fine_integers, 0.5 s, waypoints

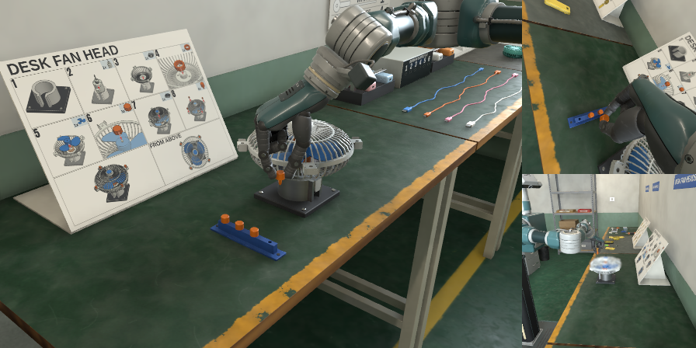R 439 179 138, 0 0 -100, 69 72 1, 2, tips 16 35 124, 16 58 126, 7 45 63, -10 43 56, -22 42 51. Base. Camera -6 750 478, 58 -69 -43, -76 -65 2
43907,17861,13812,11707,29128,98,173,1553,3508,12418,1574,5826,12561,662,4537,6309,-1013,4326,5577,-2183,4163,5102,0,0,0

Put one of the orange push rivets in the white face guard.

44237,9165,16071,11602,29225,201,55,1707,4861,11990,1800,4464,12086,655,4481,6328,-1026,4356,5553,-2111,4065,5190,0,-12,0
